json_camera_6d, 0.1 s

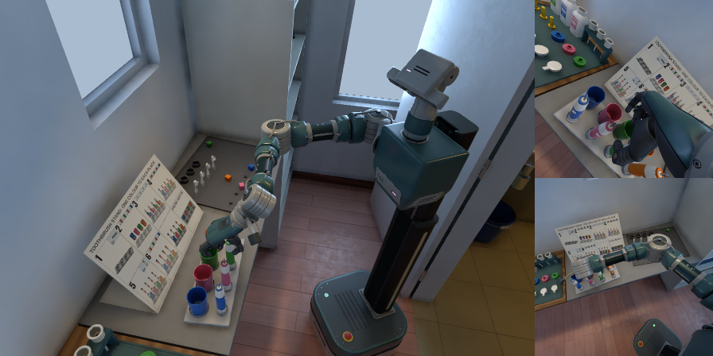R -130 221 995, -3 75 66, -99 6 -11, 38, tips 14 11 114, 15 84 116, 6 44 74, -10 40 66, -21 39 59. Base. Camera 1002, 2 -75 -66
{"arm": {"position": [-0.130, 0.221, 0.995], "rotation": [0.121, 0.662, -0.739, -0.992, 0.059, -0.109], "gripper": 0.038, "thumb": [0.014, 0.011, 0.114], "index": [0.015, 0.084, 0.116], "middle": [0.006, 0.044, 0.074], "ring": [-0.010, 0.040, 0.066], "little": [-0.021, 0.039, 0.059]}, "base": [0.000, 0.000, 0.000]}

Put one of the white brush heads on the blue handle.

{"arm": {"position": [-0.131, 0.215, 0.995], "rotation": [0.121, 0.663, -0.738, -0.992, 0.060, -0.109], "gripper": 0.039, "thumb": [0.014, 0.010, 0.114], "index": [0.015, 0.083, 0.116], "middle": [0.006, 0.044, 0.074], "ring": [-0.010, 0.040, 0.066], "little": [-0.021, 0.039, 0.059]}, "base": [0.000, 0.000, 0.000]}
